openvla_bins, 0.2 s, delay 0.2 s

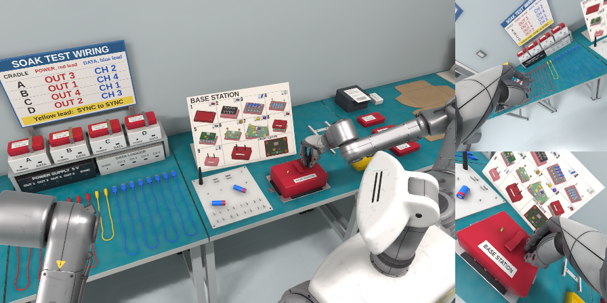R 306 43 1361, 3 77 64, -55 -52 65, 6, tips 17 39 134, 26 60 135, 6 62 135, -11 45 63. L -336 189 726, 2 76 65, 54 54 -65, 0, tips 27 -85 103, 30 -114 134, 6 -44 70, -11 -41 63. Base. Camera 998, -1 -76 -65

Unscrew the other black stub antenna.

128 128 128 127 87 94 0 128 128 128 128 128 128 128 128 128 128 129 128 128 128 128 128 128 128 0 128 128 128 128 128 128 128 128 128 128 128 128 128 128 128
